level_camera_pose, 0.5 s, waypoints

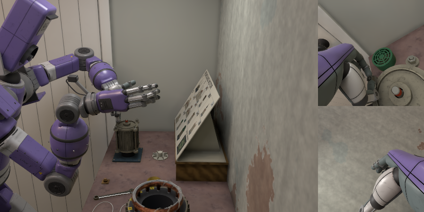R -48 258 861, 79 -17 59, 58 -10 -81, 96, tips 15 -12 123, 21 106 124, 4 106 125, -13 107 122. L -197 587 1365, 0 100 0, 7 0 -100, 3, tips 18 -32 106, 19 -57 107, 6 -43 73, -10 -40 65. Base. Camera 747, 0 35 94, 100 0 0
R488564465579483559558490419096t500500500i500500500m500500500r500500500 L451647591500600500507500400003t500500500i500500500m500500500r500500500 B500500500

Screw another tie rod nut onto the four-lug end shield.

R488564465579482559558490419096 L451647591499600500421499438000t500493498i501507497m500500494r500500494
